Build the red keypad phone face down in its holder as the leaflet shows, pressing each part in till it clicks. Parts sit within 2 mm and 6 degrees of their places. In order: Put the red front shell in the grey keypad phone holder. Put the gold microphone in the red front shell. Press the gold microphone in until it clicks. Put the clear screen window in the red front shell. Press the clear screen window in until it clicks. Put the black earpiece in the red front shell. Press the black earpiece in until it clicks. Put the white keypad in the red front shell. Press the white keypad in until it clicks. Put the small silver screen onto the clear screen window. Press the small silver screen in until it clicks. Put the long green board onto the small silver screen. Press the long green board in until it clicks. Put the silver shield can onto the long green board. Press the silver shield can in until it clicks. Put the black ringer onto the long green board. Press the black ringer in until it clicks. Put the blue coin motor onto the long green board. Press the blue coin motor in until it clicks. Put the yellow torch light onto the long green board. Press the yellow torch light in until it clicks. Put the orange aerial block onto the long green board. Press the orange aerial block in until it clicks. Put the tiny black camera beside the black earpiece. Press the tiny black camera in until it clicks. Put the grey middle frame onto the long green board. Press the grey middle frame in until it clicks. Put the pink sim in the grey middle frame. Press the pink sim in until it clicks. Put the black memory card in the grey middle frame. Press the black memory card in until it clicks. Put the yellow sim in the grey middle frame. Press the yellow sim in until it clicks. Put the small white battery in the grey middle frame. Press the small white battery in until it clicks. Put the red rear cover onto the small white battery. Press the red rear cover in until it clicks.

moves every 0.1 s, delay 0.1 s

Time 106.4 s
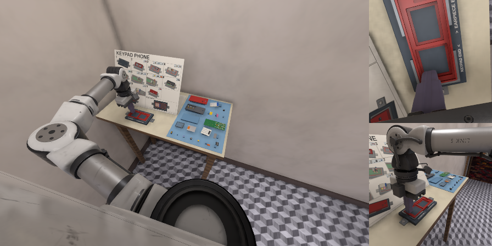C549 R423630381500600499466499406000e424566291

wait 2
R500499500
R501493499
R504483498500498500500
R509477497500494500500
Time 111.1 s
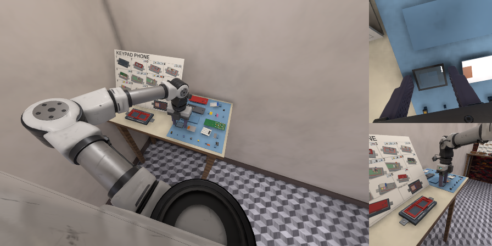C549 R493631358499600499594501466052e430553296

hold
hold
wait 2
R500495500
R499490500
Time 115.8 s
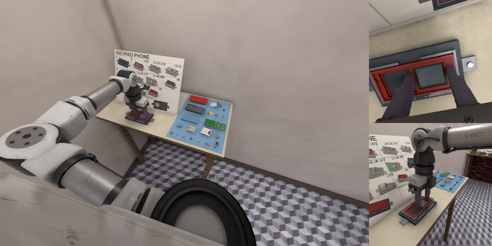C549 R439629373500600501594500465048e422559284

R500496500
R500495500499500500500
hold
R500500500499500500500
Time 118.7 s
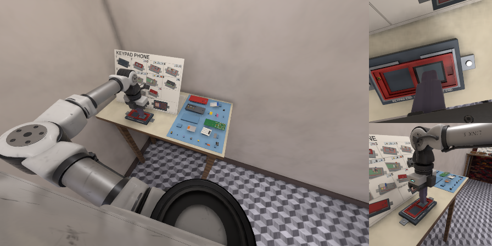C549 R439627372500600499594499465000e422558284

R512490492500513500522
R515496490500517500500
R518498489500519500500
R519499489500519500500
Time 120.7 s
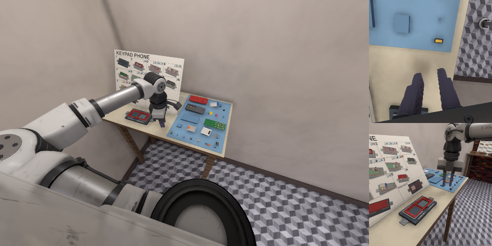C549 R473621350500600499494499400022e420556278

R515500490499516500500
R512503492500513500500
R509506494500509500500
R505509496500505499500
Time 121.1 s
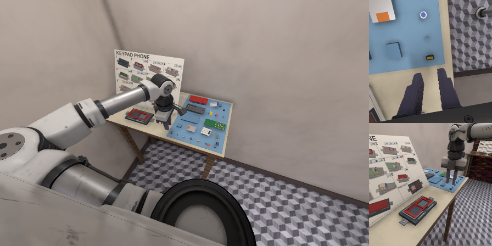C549 R479621347499600499472499404022e421556279

R502510499500503499500
R500507500500501500500
hold
hold
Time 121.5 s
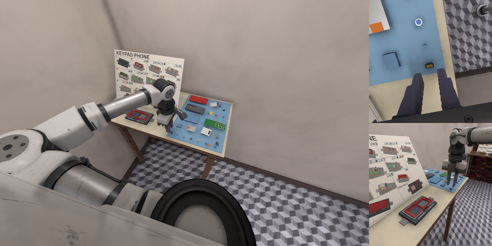C549 R481625346500600499466499406022e420558279

hold
R500503500
R500508500
R500512500
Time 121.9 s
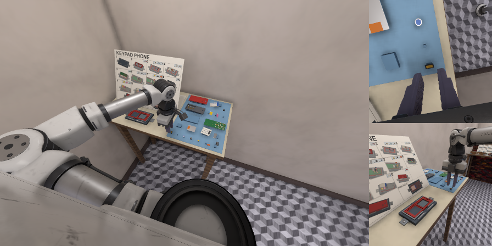C549 R481625346499600499467499406022e420558279

R500513500
R500510500
R500507500
R500503500
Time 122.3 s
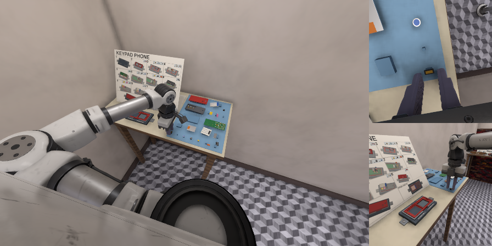C549 R480630345499600499467499406022e420561280

hold
hold
R500500500500499500490
hold
hold
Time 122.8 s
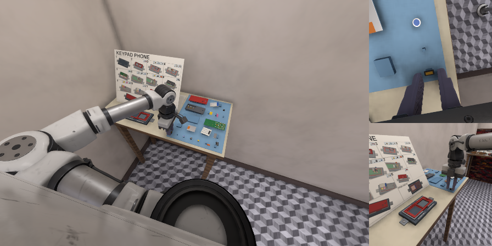C549 R481630345499600499467499405022e420561280

hold
hold
hold
hold
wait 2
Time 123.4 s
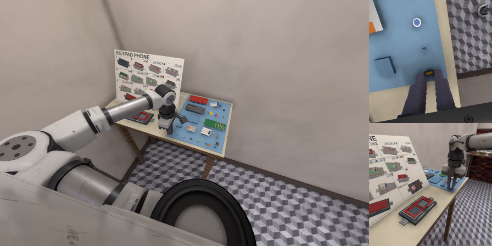C549 R481630345499600499468499405014e420561280

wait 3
R500495500
R499490500
R496484503
R491482507
R480484514
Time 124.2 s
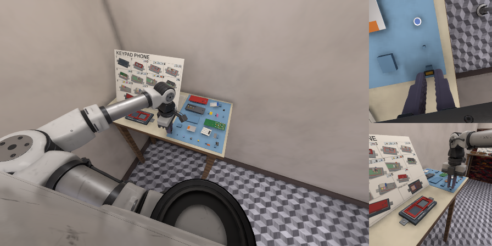C549 R480627346499600499467499405014e420559279

R469489521500501500500
R461495526
R458498529
R457500530
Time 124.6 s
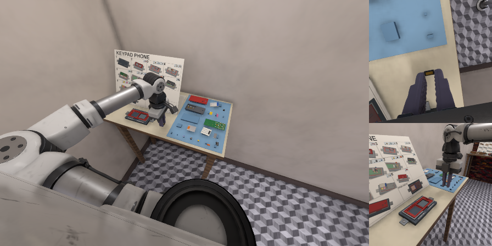C549 R469622353500600499467499406014e420558278

R458500529
R461500527
R465502524
R474507519
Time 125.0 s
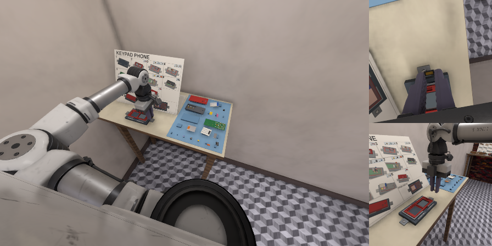C549 R452622365500600498467499406014e421560281

R482512513500501501500
R491513507
R496510502
R500506500
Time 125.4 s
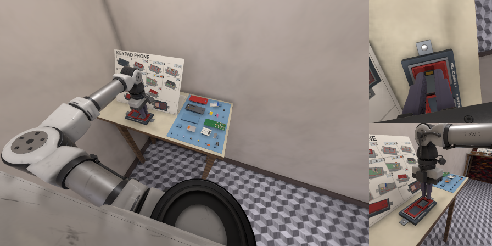C549 R444626371500600498466498406014e421563284

hold
hold
hold
R500501500
R500502500
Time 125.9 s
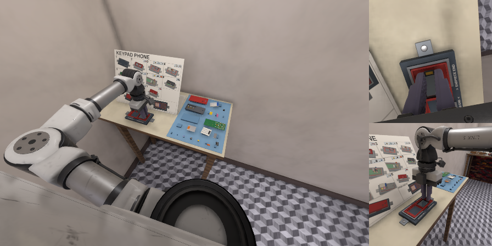C549 R444627371499600498466498406014e421564284

R500504500
R500504500
R500503500
R500502500
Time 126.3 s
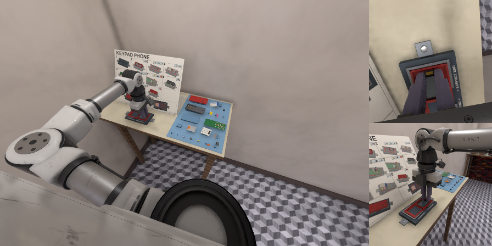C549 R444629371499600498466498406014e421564284

hold
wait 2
R500500500500500500504
hold
R500499500
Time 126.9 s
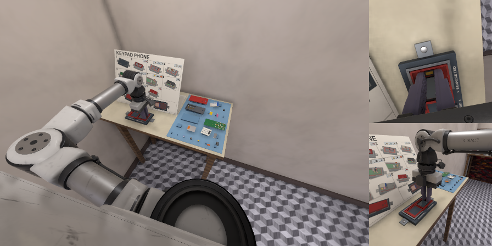C549 R444629371499600499466498406014e421565284

R500496500
R500495500
hold
R501499499
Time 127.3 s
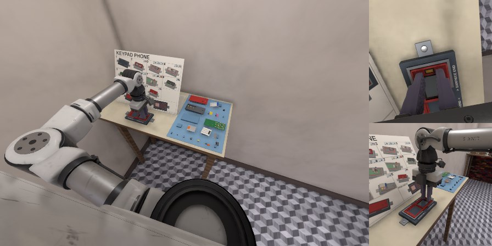C549 R444628371499600498466498406018e421564284

R501500499500500500482
hold
hold
hold
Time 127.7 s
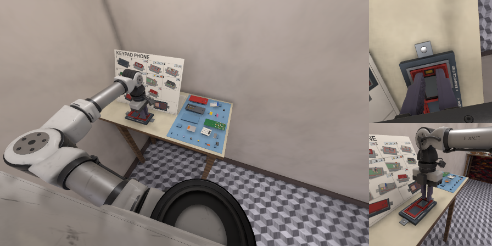C549 R444628370499600499466498406015e421564284

hold
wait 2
R500501500
R500503500
R500505500
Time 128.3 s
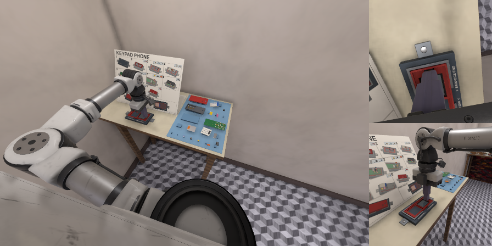C549 R444628370499600499466498406000e421564284

R500506500
R500505500
R500504500
hold
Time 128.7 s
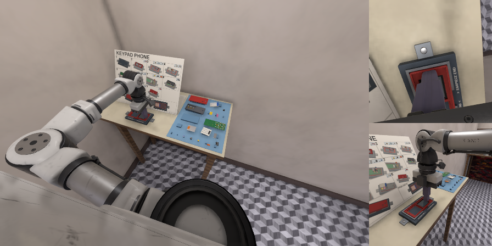C549 R444629371499600499466499406000e421565284

hold
R500499500
R501493500
R506484499
R514478496
R529481491500501500500
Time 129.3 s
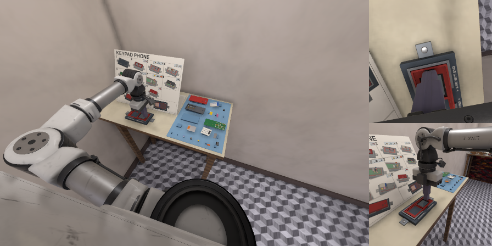C549 R445626370499600498466498406000e421563284

R541489487500502500540e501495501
R550495485500502500540
R553499485500502500540
R554500485500502499540
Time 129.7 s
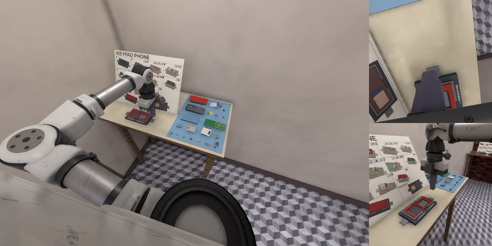C549 R460621366499600499464499407005e422561285

R554499484500503499531
R554499484
R554500484499502500500
R554500484499502499500
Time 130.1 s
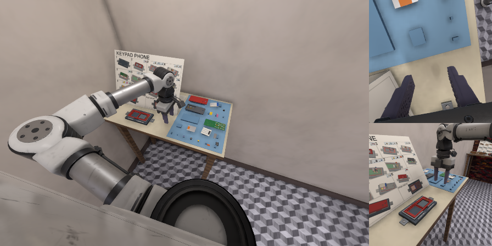C549 R482621360499600499461499408050e425559290

R554500484500503499500
R554499484500503499500
R554499484500503500500
R552500485
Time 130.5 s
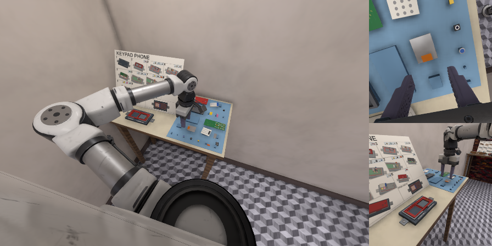C549 R503621353499600499458499409050e431557300

R548501486500502499500
R540503488
R530506491500502499500
R518509495
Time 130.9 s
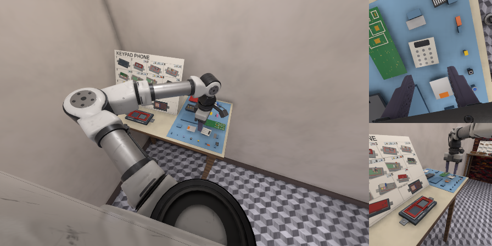C549 R523621347499600499455499411050e441555311

R508509498
R501506499
hold
hold
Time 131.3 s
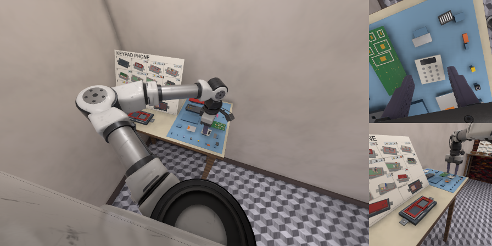C549 R527625346499600499454499411050e444557314

hold
R500504501
R500508501
R500512501
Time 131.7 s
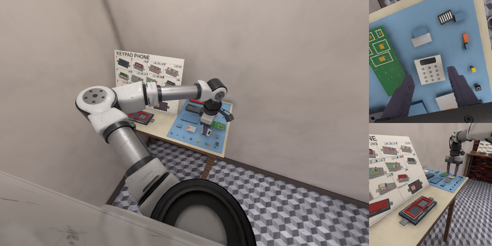C550 R530626344500600499454499411050e446557312

R500513500
R500511500
R500507500
hold
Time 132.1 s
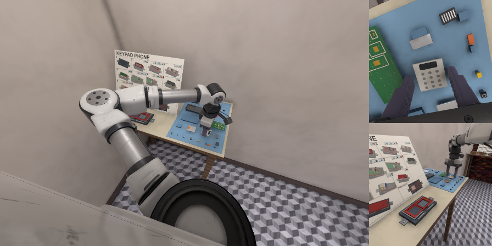C549 R527630346500600499454499411050e444559315

hold
R500500500
R500500500500500500489
hold
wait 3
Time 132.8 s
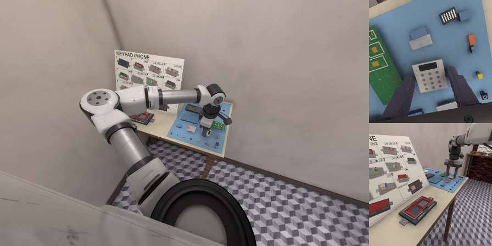C549 R527631346500600499454499411043e444560315

hold
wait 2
R500495500
R499489500
R494482502
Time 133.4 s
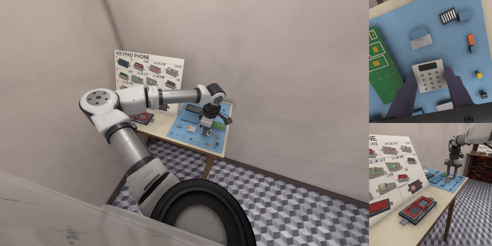C549 R527629346500600499454499411041e443559315

R486479504500499501500
R472482508
R460489512500498500500
R451495515
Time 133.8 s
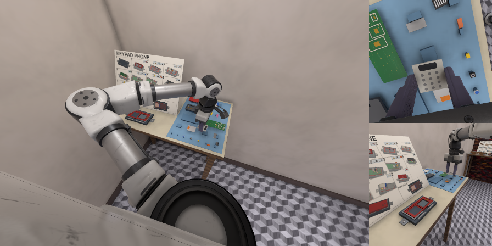C550 R522623346499600499455499411041e443556308

R448498516500498500500
R447500516
R447501516500498501500
R447500516500498501500
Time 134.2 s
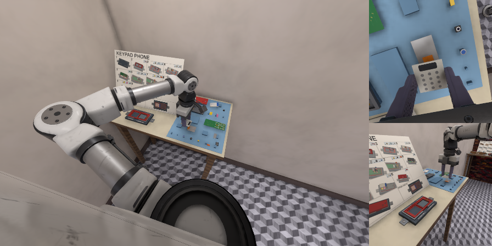C549 R499621355500600499457499410041e430557299

R447500516500498501500
R447500516500498500500
R447500517500498500500
R447500517500498500500
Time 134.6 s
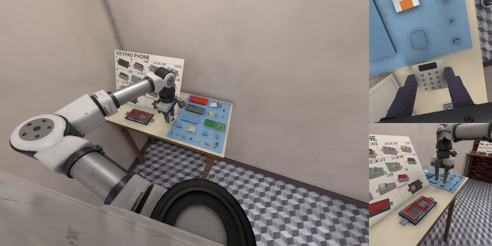C549 R477621361500600499460499408041e425559290

R447500516500498501500
R447500516500498501500
R448500516500498501500
R447500516500498500500
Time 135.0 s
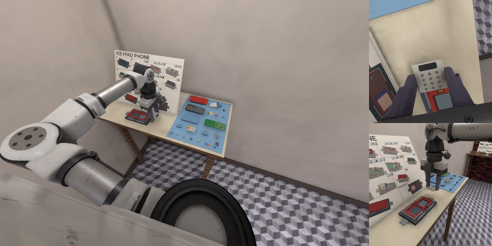C549 R456621368500600498463498407041e422560285

R447500516501498500500
R450501515501498501500
R456503514
R466508511500499501500
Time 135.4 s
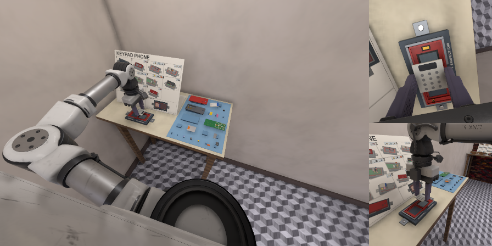C549 R435622374500600499465499406041e422562285

R477514508500499500500
R489515504
R496511502
R500506500
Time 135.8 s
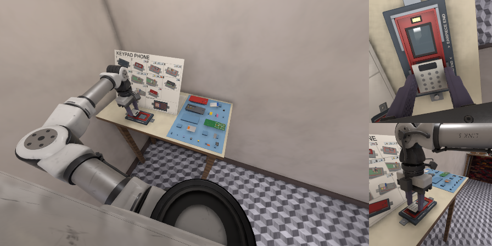C549 R427627377500600498466498406041e422565287

hold
hold
hold
R500501500
R499502501500500499500
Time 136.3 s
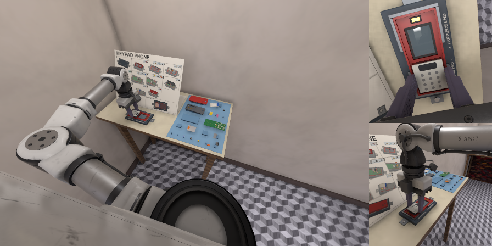C549 R427628377500600499466499406041e422566287

R500503501
R500503500
hold
hold
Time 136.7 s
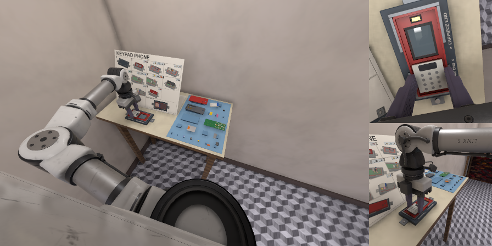C549 R427629377501600499466499406041e422567287

hold
R500500500500500500504
hold
hold
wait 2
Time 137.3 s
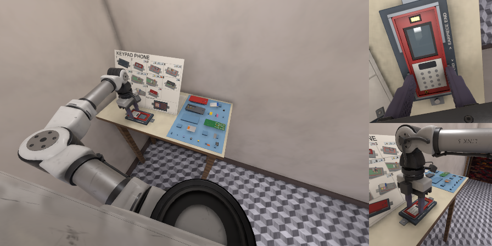C549 R427629377501600499466499406045e422567287

R500497500
R500495500
R500496500500500501500
hold
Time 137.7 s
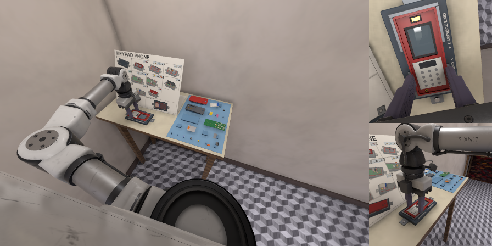C549 R427628377501600499466499406045e422566287

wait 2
R500500500500500500460
R500500500500500500460
R500500500500500500460
R500500500500500500461
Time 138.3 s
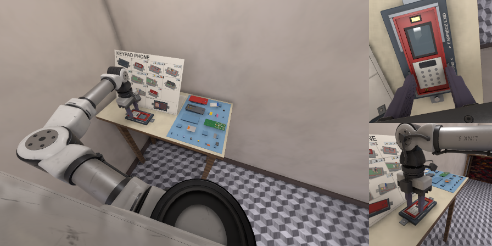C549 R427628377500600499466499406039e422566287

hold
hold
hold
hold
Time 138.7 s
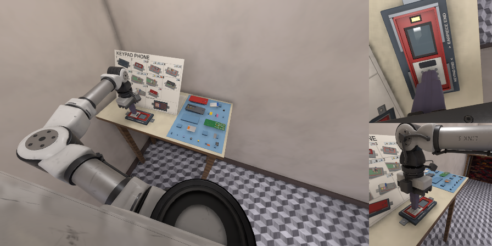C549 R427628377500600499466499406000e422566287

R500501500
R500503500
R500505500
R500506500
R500506500
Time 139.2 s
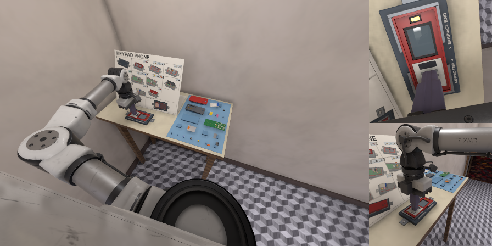C549 R427629377500600499466499406000e422567287

R500505500
R500504500
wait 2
R500498500
R501492500
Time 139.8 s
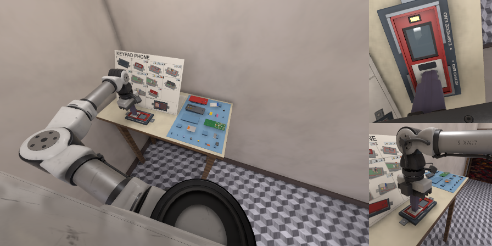C550 R430630375500600499466499406000e425568285

R505483499500498500500
R510478497500495500500
R518481494500490500500
R525489492500486500540
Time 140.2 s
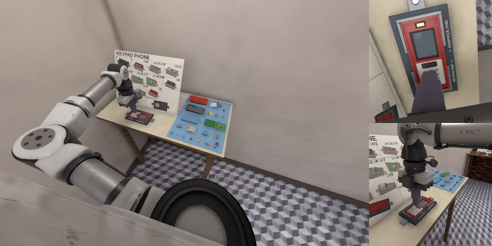C549 R430623376500600499470499405000e422564287

R531496490500483500540
R534499489500481500540
R535500489500481500540
R535500489500481500540
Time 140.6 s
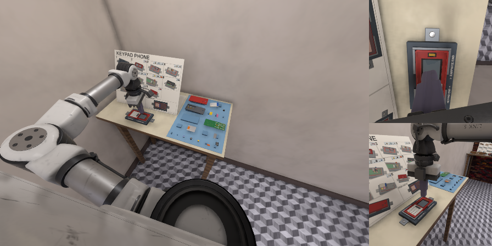C549 R442622372499600499494499400003e422561285

R535500489500481499540
R535500489500480499527
R535500489500480500500
R536500489500481500500
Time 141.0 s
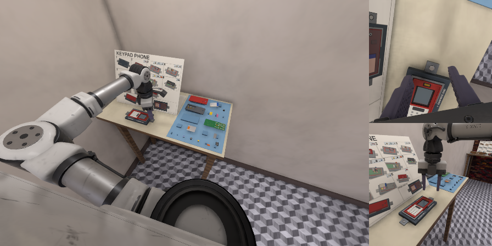C549 R456622368499600499521499402052e422558284

R536500489500481500500e503497505
R535500489500481499500
R535500489500480499500
R535499489500480499500
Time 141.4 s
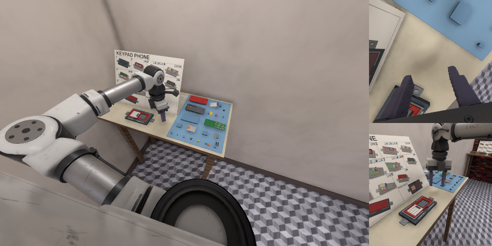C549 R471621363499600499547499411052e424556286

R535500489501481500500
R535500489501481500500
R535500489500481500500
R535500489500480499500
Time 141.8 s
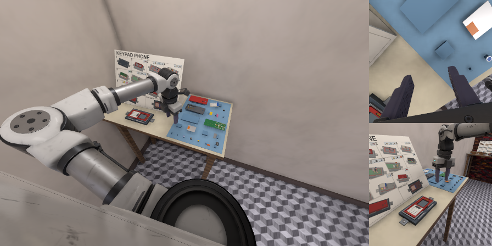C549 R485621359499600500569501427052e426553290

R535500489500481499500
R535500489500481500500
R532500490500482500500
R530501491500484500500
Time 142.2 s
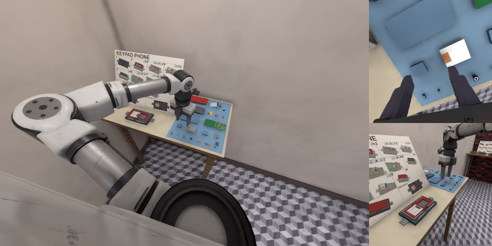C549 R499621354499600500586501448052e431549295

R524503493500487499500
R519506494500490499500
R510509496500494500500
R504509498500497500500
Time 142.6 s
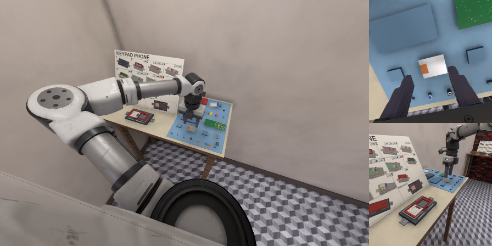C549 R508623351499600500593501464052e435547300

R501506500
hold
hold
hold
R500504500
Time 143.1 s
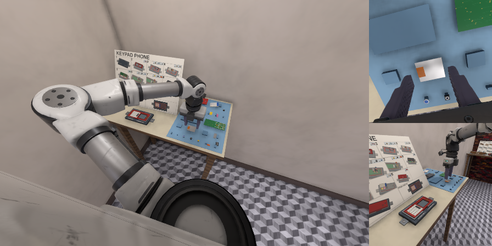C549 R508625351499600500594501465052e436548302

R500508500
R500512500
R500513500
R500511500
